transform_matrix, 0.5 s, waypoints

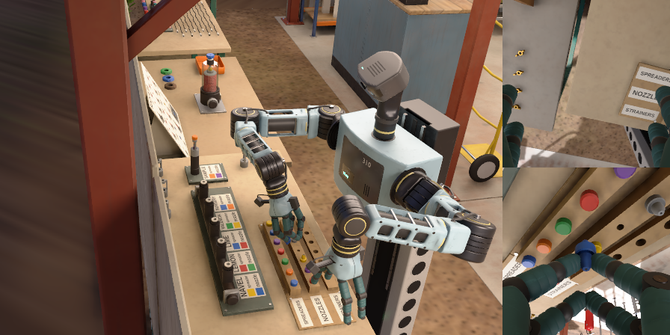R 355 42 993, -21 36 -91, -87 -50 0, 5, tips 19 -11 129, 19 11 130, -19 4 128, -19 -6 128. L 462 401 1126, 0 0 -100, 0 -100 0, 112, tips 19 66 131, 19 -66 131, -19 -66 131, -19 66 131. Base. Camera 1113 1166 2076, -40 -74 -54, -89 45 5
right matrix: 0.452 -0.866 -0.214 0.355 -0.786 -0.500 0.362 0.042 -0.421 0.005 -0.907 0.993; gripper: 0.005; thumb: 0.019 -0.011 0.129; index: 0.019 0.011 0.130; middle: -0.019 0.004 0.128; ring: -0.019 -0.006 0.128
left matrix: 1.000 0.001 -0.002 0.462 0.001 -1.000 0.000 0.401 -0.002 0.000 -1.000 1.126; gripper: 0.112; thumb: 0.019 0.066 0.131; index: 0.019 -0.066 0.131; middle: -0.019 -0.066 0.131; ring: -0.019 0.066 0.131
base: 0.000 0.000 0.000

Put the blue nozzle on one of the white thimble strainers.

right matrix: 0.084 -0.996 -0.040 0.507 -0.904 -0.094 0.416 0.068 -0.418 0.001 -0.908 1.036; gripper: 0.000; thumb: 0.019 0.002 0.124; index: 0.019 -0.011 0.119; middle: -0.019 -0.012 0.119; ring: -0.019 0.010 0.119
left matrix: 1.000 0.001 -0.001 0.462 0.001 -1.000 0.001 0.401 -0.001 -0.001 -1.000 1.126
